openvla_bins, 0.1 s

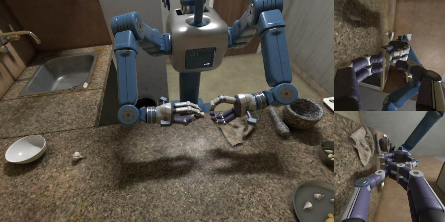R 108 12 607, 99 -1 11, 7 -69 -72, 0, tips 0 -6 145, 12 5 146, -12 6 146. L 148 8 602, -96 25 16, -28 -62 -73, 23, tips 0 21 129, 12 -20 131, -12 -20 131. Camera 618, -7 -68 -73

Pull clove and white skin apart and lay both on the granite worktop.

128 128 128 128 128 128 0 128 128 128 128 128 128 128 128 128 124 129 129 134 126 127 39 128 129 129 128 126 129 128 126 129
